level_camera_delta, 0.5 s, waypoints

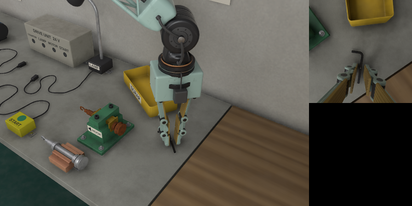R 57 655 665, 0 100 0, 98 0 19, 20. Camera 1482, 1 62 78, 100 -1 0

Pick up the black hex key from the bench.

R500506500500500500490
